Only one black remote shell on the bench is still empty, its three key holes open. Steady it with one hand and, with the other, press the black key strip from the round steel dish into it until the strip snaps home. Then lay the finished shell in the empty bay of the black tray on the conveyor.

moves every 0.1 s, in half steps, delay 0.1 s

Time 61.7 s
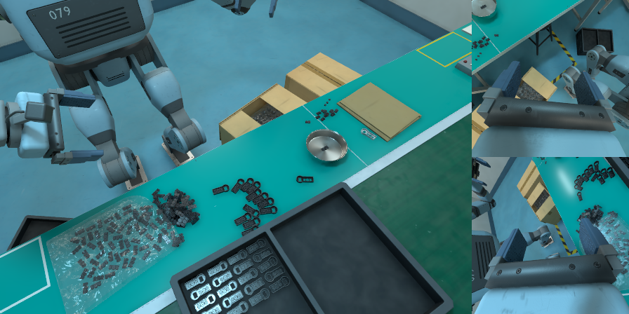C554 R432595339568559543520542411094e328633343 L510611464479568430404497526094e500651564

hold
R501508507 L506504491
R502522518497498497460 L517510477500504500460
R505540532493496496460 L529518462500508500460
R508556544490496496460 L540524447500510500460
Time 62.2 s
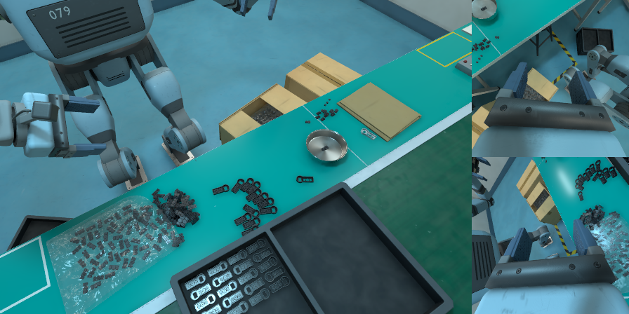C554 R432598341569558543522540411063e327635344 L513613461477568431404497529063e502650563

R508566555487494493472 L549530436499514499472
R508574564482490490500 L556534426499518499500
R508578566477488489500 L559534423499522499500
R509578565477488486500e478554540 L559536423499524499500
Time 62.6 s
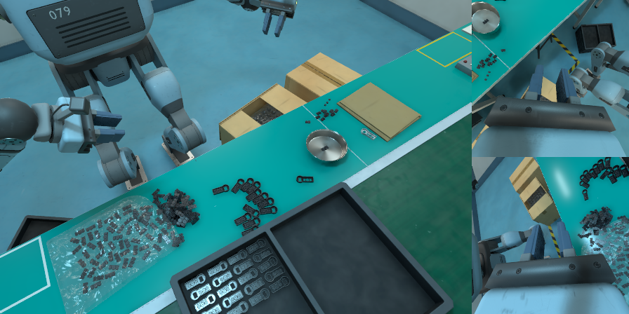C554 R434613354570559540529527408026e323644350 L524620446469568434408497540026e512644558

R508578566479490487500e479554544 L559536423499526499500e556472437
R508578566479490487500 L557534422499528499500e549484422
R506576562482490490500 L559534423499528499500e541494409
R506570557484492493500 L559536423499528499500e531504399
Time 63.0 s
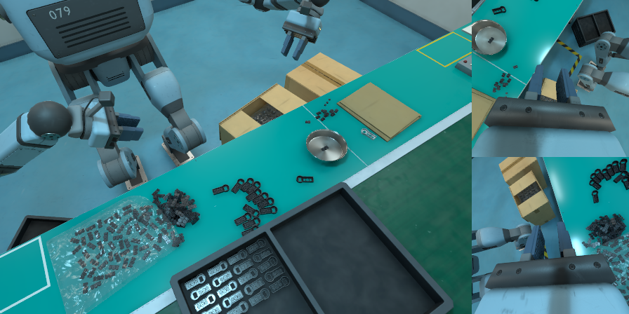C554 R436631369573559536538508408026e318655359 L536627429456568441419498558026e524638544

R506556545489494494500 L557536422499528499500e524508392
R503542534 L557538422499528499500e519506387
R503526520499498499500 L556540423499526499500e513502387
L556542423499524499500e509496385
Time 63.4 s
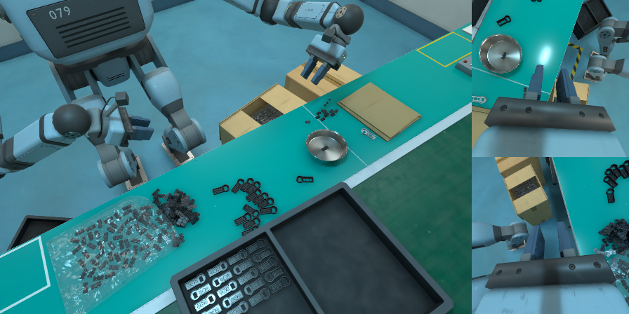C554 R437642378573559534542501409026e315662365 L549636412445568452433499574026e530639521

L557546424499522499500
L554550427500520497500
R499500501 L546548436500514497500
L536544449499508499500
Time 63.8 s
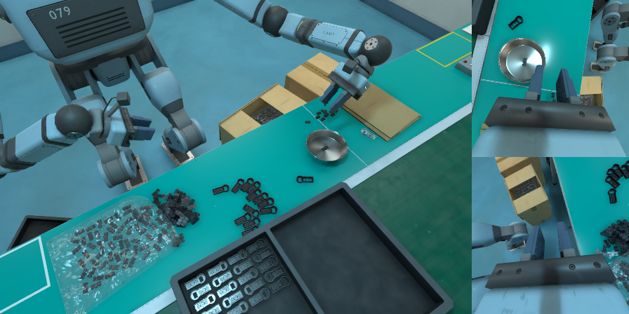C554 R437643378573559534542500409026e314662366 L562646396438568461446499584026e532636496

L527534464499504499500
L517524477
L508512486
hold
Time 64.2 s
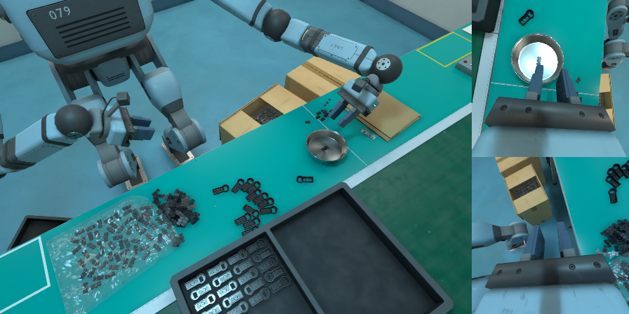C554 R437643379573559534542500409026e314662366 L567653389437568462448500586026e531632483

hold
L499502499
L491508489
L484516476
L474526464
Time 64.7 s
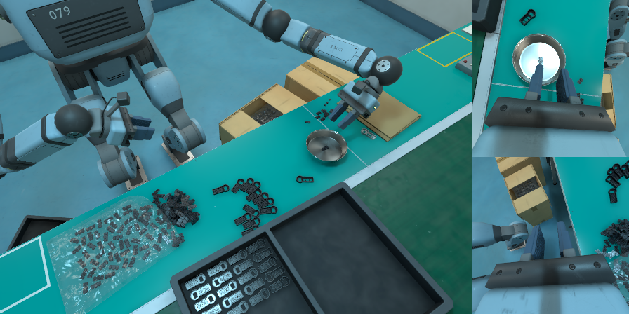C554 R437643379573559534542500409026e314662366 L566654388437568462448500586026e531632482

L468532455
L471536461
L480538472
L489534483
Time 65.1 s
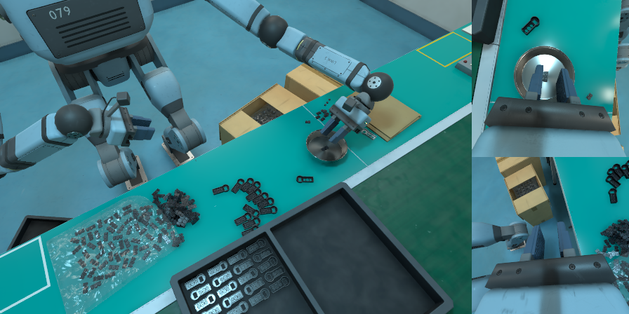C554 R437643379573559534542500409026e314662366 L561660380437568462448500586026e528635476

L496526493
L500516500
L500510500
hold
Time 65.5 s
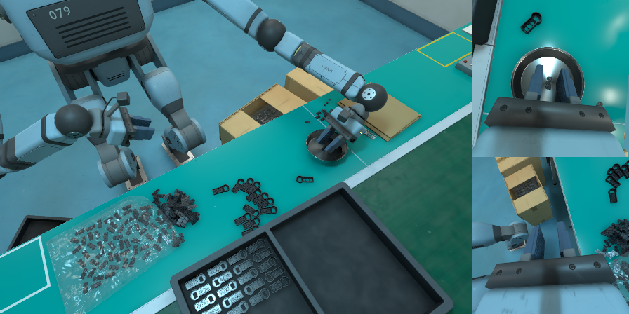C554 R437643379573559534542500409026e314662366 L559667377437568462448500586026e526636474

hold
hold
L500500500500502500484
L500500500
hold
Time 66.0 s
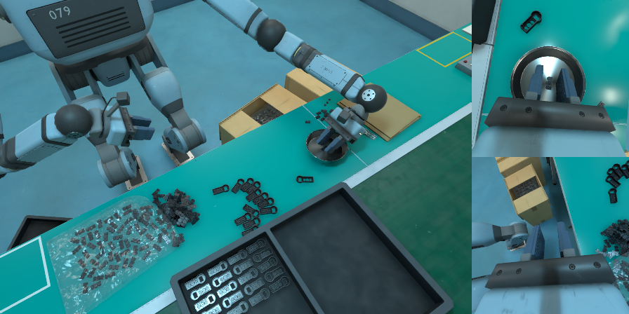C554 R437643379573559534542500409026e314662366 L559667377437568462449500586026e526636473

hold
L500494500500498500500
L500486500
L500478500500490500500e500508511
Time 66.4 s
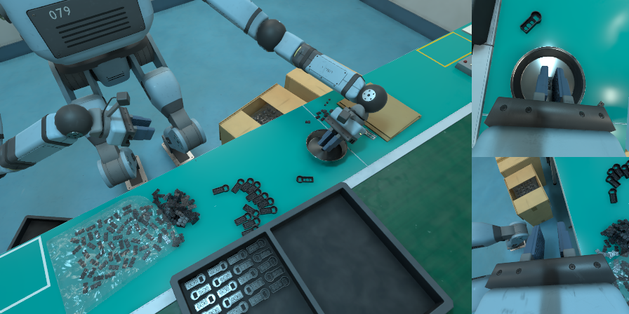C554 R437643379573559534542500409026e314662366 L559667377437568463449500586011e526636474

L499470496500478500500e499518527
L496468490500464500500e499526541
L490468485500450500500e496534552
L484476482500442500500e491538552
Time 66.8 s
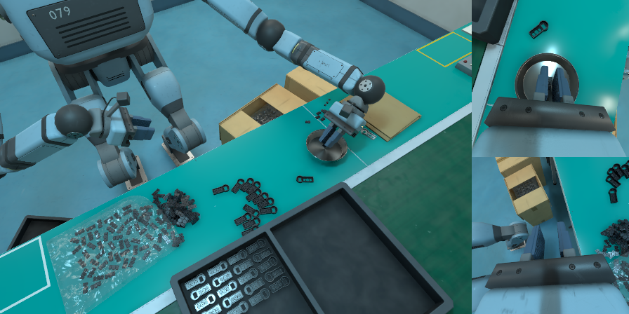C554 R437643379573559534542500409026e314663366 L558661376444568453435500576011e526639479

L481486479500442500500
L481494476499442501500
L481498476499440501500
L483500480500442500500
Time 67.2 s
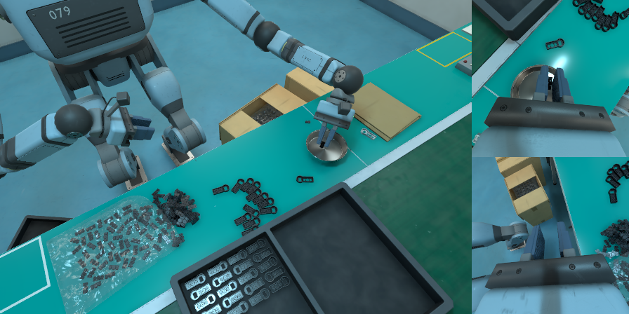C554 R437643379573559534542500409026e314662366 L554657371470569434409500541011e524647489

L484502482500442500500e479528513
L484502482499440501500e475532500
L484502482499440501500e470530490
L487502485500442500500e467530479
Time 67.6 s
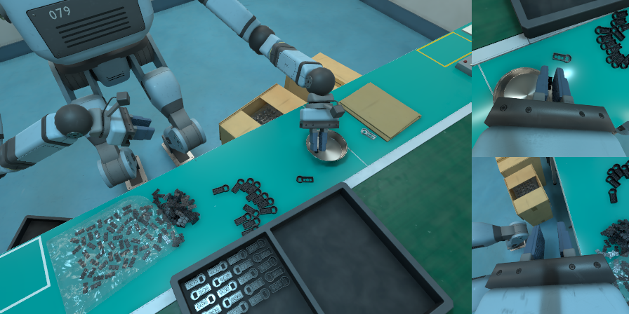C554 R437643379573559534542500409026e314663366 L551657367502568427400500497011e519653492

L487502485500442500500e461530468
L486502486500444500500
L487502487500448500500e480508466
L486502486501452499500e537460483
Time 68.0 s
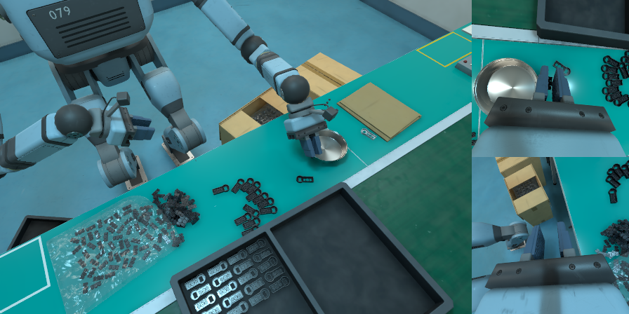C554 R437643379573559534542500409026e314662366 L547658364533568435411499455011e511659486

L486500486501452499500e588404491
L489502492500452500500e589384481
L487504493500450503500e562396460
L484504490500446503500e530418437
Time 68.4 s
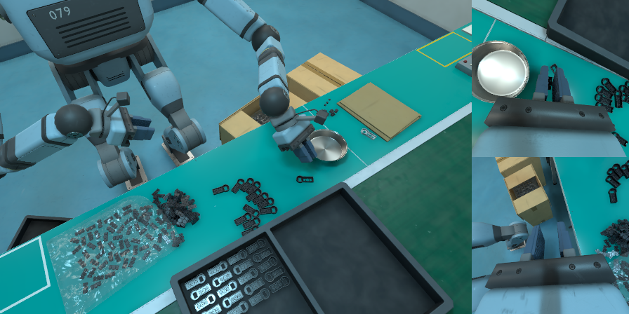C554 R437643379573559534542500409026e314662366 L544658361555568451433500425011e524643482

L480504486500442500500e502444424
L472506483500440500500e482464415
L470508482501446501500e474472418
L474510483501458501500e474476432
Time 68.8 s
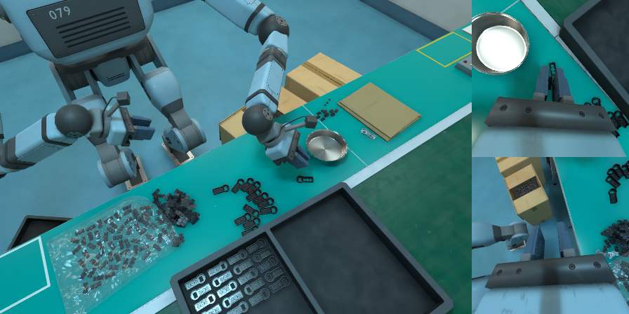C554 R437643379573559534542500409026e314663366 L540659358569568475466500406011e526630466

L477512486500472500500e478482451
R500500500 L483512489500484500500e486488469
L489510492e494492483
hold
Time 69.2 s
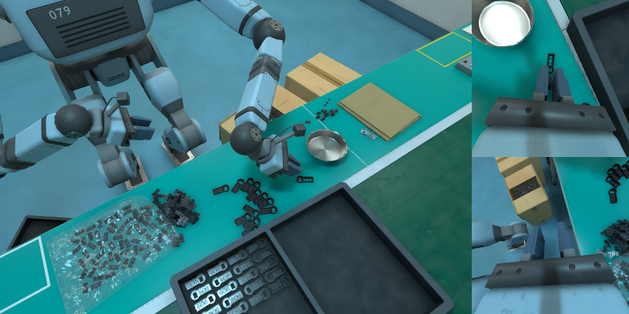C554 R437643379573559534542500409026e314662366 L535661355573568496495500400011e522625454

hold
hold
hold
L513504498e506488500
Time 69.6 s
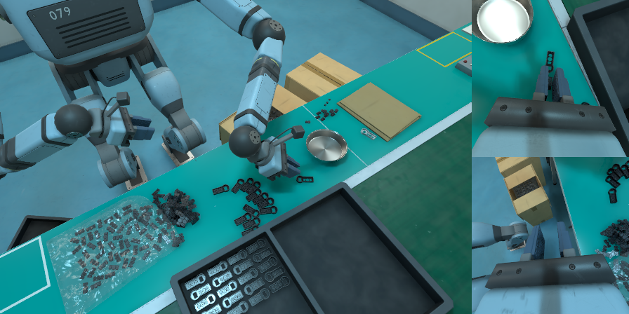C554 R437643379573559534542500409026e314663366 L534662354573568496495500400011e521625454

L527506498e511472500
L544510498e516462498
L549514498e516460498
L547516498e513464496
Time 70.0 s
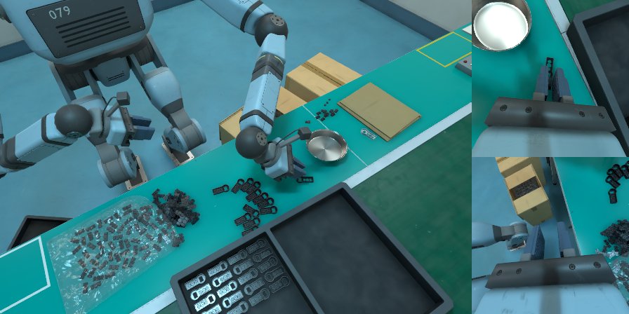C554 R437643379573559534542500409026e314662366 L540664354573568496495500400011e523620453

L535514498e508472497
L521514498e504482499
L508514500e501488499
L501508499
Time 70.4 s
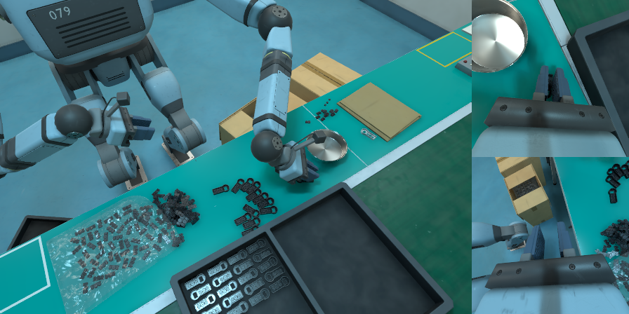C554 R437643379573559534542500409026e314663366 L547667354573568496495500400011e525614452

L500504500
hold
L500502500
hold
